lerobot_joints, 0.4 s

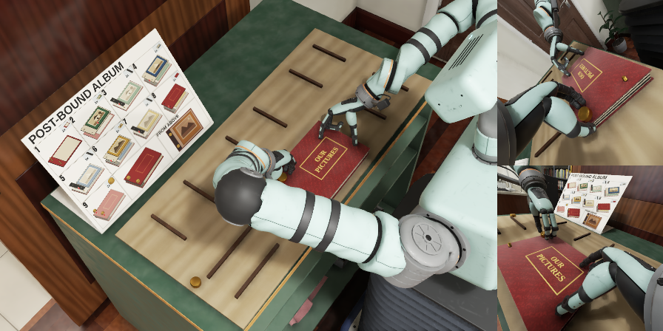R joints 68 73 -78 131 50 -34 97, 413 -82 48, -19 54 -82, 94 34 1, 53, tips 13 -8 104, 13 78 106, 6 36 62. L joints 119 54 -130 107 -16 25 88, 457 94 52, -1 -2 -100, 0 100 -2, 37, tips 13 -14 104, 20 -64 105, 5 -65 105. Torso joints 201. Base. Camera -5 711 1226, 38 -42 -82, -80 -60 -6
{"right_j1.pos": 67.8, "right_j2.pos": 72.7, "right_j3.pos": -77.8, "right_j4.pos": 130.9, "right_j5.pos": 49.8, "right_j6.pos": -33.9, "right_j7.pos": 96.7, "right_grip.pos": 66, "right_thumb_x.pos": 12.9, "right_thumb_y.pos": -8.3, "right_thumb_z.pos": 103.9, "right_index_x.pos": 12.9, "right_index_y.pos": 78.3, "right_index_z.pos": 105.8, "right_middle_x.pos": 5.7, "right_middle_y.pos": 36.1, "right_middle_z.pos": 62.0, "left_j1.pos": 119.4, "left_j2.pos": 54.3, "left_j3.pos": -130.1, "left_j4.pos": 107.1, "left_j5.pos": -16.1, "left_j6.pos": 24.9, "left_j7.pos": 88.4, "left_grip.pos": 46, "left_thumb_x.pos": 12.9, "left_thumb_y.pos": -14.4, "left_thumb_z.pos": 104.4, "left_index_x.pos": 20.3, "left_index_y.pos": -64.0, "left_index_z.pos": 105.3, "left_middle_x.pos": 5.4, "left_middle_y.pos": -64.5, "left_middle_z.pos": 105.2, "t1.pos": 201.3, "forward.pos": 0.0, "left.pos": 0.0, "turn_left.pos": 0.0}

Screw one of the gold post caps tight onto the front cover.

{"right_j1.pos": 68.3, "right_j2.pos": 72.4, "right_j3.pos": -78.4, "right_j4.pos": 130.5, "right_j5.pos": 50.8, "right_j6.pos": -34.2, "right_j7.pos": 96.5, "right_grip.pos": 63, "right_thumb_x.pos": 12.8, "right_thumb_y.pos": -8.4, "right_thumb_z.pos": 104.1, "right_index_x.pos": 10.9, "right_index_y.pos": 73.3, "right_index_z.pos": 106.8, "right_middle_x.pos": 5.7, "right_middle_y.pos": 36.1, "right_middle_z.pos": 61.9, "left_j1.pos": 128.5, "left_j2.pos": 49.8, "left_j3.pos": -138.1, "left_j4.pos": 125.0, "left_j5.pos": 21.3, "left_j6.pos": -27.5, "left_j7.pos": 122.9, "left_grip.pos": 47, "left_thumb_x.pos": 13.2, "left_thumb_y.pos": -14.3, "left_thumb_z.pos": 104.3, "left_index_x.pos": 20.3, "left_index_y.pos": -63.7, "left_index_z.pos": 105.3, "left_middle_x.pos": 5.4, "left_middle_y.pos": -64.5, "left_middle_z.pos": 105.3, "t1.pos": 200.9, "forward.pos": 0.1, "left.pos": 0.0, "turn_left.pos": 0.0}
